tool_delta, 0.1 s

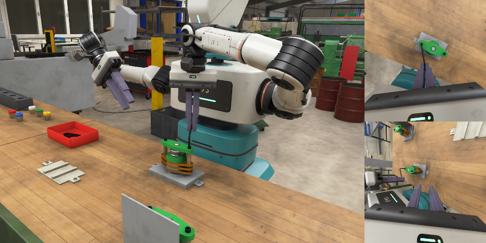R -175 244 916, 56 71 -44, -56 71 44, 26. L 35 280 797, 0 100 1, -99 0 12, 4. Base. Camera 418, 1 32 95, 100 -2 0

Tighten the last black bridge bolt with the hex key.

R500500500500500500500 L499502495499501496496 B500500500
